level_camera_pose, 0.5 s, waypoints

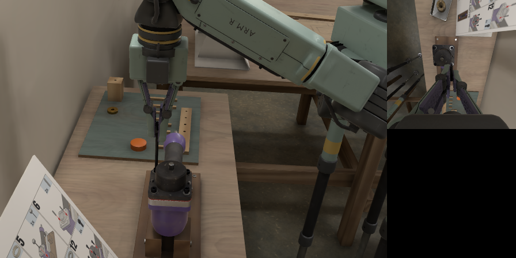R -34 399 654, 0 100 0, -100 0 -1, 4. Camera 666, 3 52 85, 100 -6 0
R492600414500600500400500499004

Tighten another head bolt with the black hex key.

R493598415500600500428500431000
